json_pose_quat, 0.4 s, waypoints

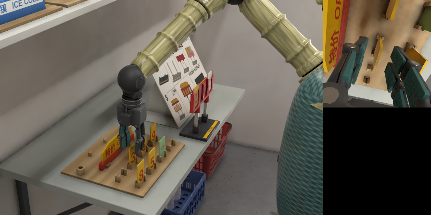R 646 154 92, 0 0 -100, -100 -6 0, 40. Base. Camera -29 1239 866, 42 -79 -45, -88 -47 2
{"arm": {"position": [0.646, 0.154, 0.092], "rotation": [0.002, -0.729, 0.684, 0.001], "gripper": 0.040}, "base": [0.000, 0.000, 0.000]}

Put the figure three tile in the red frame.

{"arm": {"position": [0.645, 0.154, 0.092], "rotation": [0.003, -0.729, 0.684, 0.001], "gripper": 0.000}}
